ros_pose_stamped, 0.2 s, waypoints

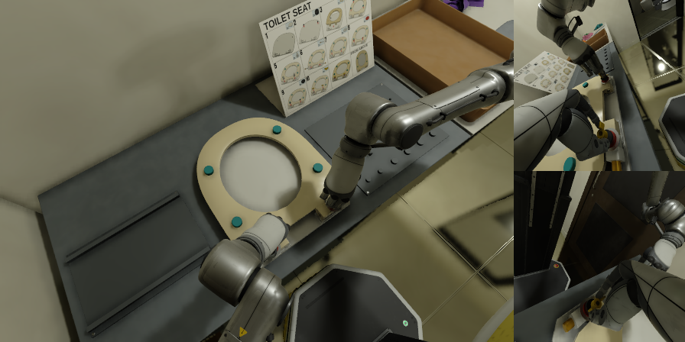R 393 -59 79, 0 -2 -100, -47 88 -2, 10, tips 15 32 134, 17 70 135, 7 47 80, -11 43 71. L 392 147 78, 1 1 -100, -35 94 1, 10, tips 16 -32 134, 16 -70 135, 7 -47 81, -11 -43 71. Base. Camera 295 226 711, 40 -22 -89, -56 -83 -4
right_pose: {position: {x: 0.3933, y: -0.0590, z: 0.0787}, orientation: {x: 0.243, y: -0.970, z: 0.010, w: 0.004}}
right_gripper: {position: 0.0102}
right_thumb: {thumb_x: 0.0154, thumb_y: 0.0318, thumb_z: 0.1345}
right_index: {index_x: 0.0169, index_y: 0.0697, index_z: 0.1354}
right_middle: {middle_x: 0.0065, middle_y: 0.0469, middle_z: 0.0799}
right_ring: {ring_x: -0.0106, ring_y: 0.0432, ring_z: 0.0710}
left_pose: {position: {x: 0.3923, y: 0.1468, z: 0.0779}, orientation: {x: -0.180, y: 0.984, z: 0.005, w: 0.004}}
left_gripper: {position: 0.0101}
left_thumb: {thumb_x: 0.0155, thumb_y: -0.0321, thumb_z: 0.1340}
left_index: {index_x: 0.0162, index_y: -0.0696, index_z: 0.1351}
left_middle: {middle_x: 0.0070, middle_y: -0.0471, middle_z: 0.0806}
left_ring: {ring_x: -0.0107, ring_y: -0.0435, ring_z: 0.0713}
base: {forward: 0.0000, left: 0.0000, turn_left: 0.000}

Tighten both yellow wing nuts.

right_pose: {position: {x: 0.3934, y: -0.0594, z: 0.0790}, orientation: {x: 0.023, y: -1.000, z: 0.006, w: 0.002}}
right_gripper: {position: 0.0098}
right_thumb: {thumb_x: 0.0152, thumb_y: 0.0322, thumb_z: 0.1344}
right_index: {index_x: 0.0159, index_y: 0.0686, index_z: 0.1354}
right_middle: {middle_x: 0.0064, middle_y: 0.0470, middle_z: 0.0797}
left_pose: {position: {x: 0.3933, y: 0.1471, z: 0.0790}, orientation: {x: 0.046, y: 0.999, z: 0.000, w: -0.001}}
left_gripper: {position: 0.0000}
left_thumb: {thumb_x: 0.0165, thumb_y: -0.0411, thumb_z: 0.1320}
left_index: {index_x: 0.0182, index_y: -0.0606, index_z: 0.1331}
left_middle: {middle_x: 0.0070, middle_y: -0.0471, middle_z: 0.0766}
left_ring: {ring_x: -0.0107, ring_y: -0.0435, ring_z: 0.0683}
